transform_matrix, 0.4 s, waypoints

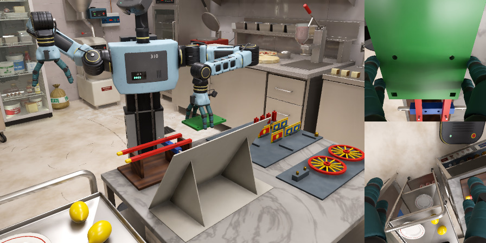R 263 -394 365, 0 0 -100, 0 100 0, 112, tips 19 -66 131, 19 66 131, -19 66 131, -19 -66 131. L 344 179 150, 2 -3 -100, 95 31 0, 112, tips 18 63 132, 19 -68 130, -19 -68 130, -19 63 131. Base. Camera 1523 -227 645, -90 25 -37, 28 96 -2
right matrix: -1.000 -0.001 -0.002 0.263 -0.001 1.000 0.002 -0.394 0.002 0.002 -1.000 0.365; gripper: 0.112; thumb: 0.019 -0.066 0.131; index: 0.019 0.066 0.131; middle: -0.019 0.066 0.131; ring: -0.019 -0.066 0.131
left matrix: -0.312 0.950 0.016 0.344 0.949 0.313 -0.034 0.179 -0.038 0.005 -0.999 0.150; gripper: 0.112; thumb: 0.018 0.063 0.132; index: 0.019 -0.068 0.130; middle: -0.019 -0.068 0.130; ring: -0.019 0.063 0.131
base: 0.000 0.000 0.000

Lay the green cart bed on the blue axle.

right matrix: -1.000 -0.001 -0.002 0.264 -0.001 1.000 0.003 -0.395 0.002 0.003 -1.000 0.364
left matrix: -0.323 0.946 0.024 0.406 0.944 0.324 -0.055 0.050 -0.060 0.004 -0.998 0.147; gripper: 0.100; thumb: 0.018 0.048 0.136; index: 0.019 -0.051 0.135; middle: -0.019 -0.053 0.135; ring: -0.019 0.053 0.134
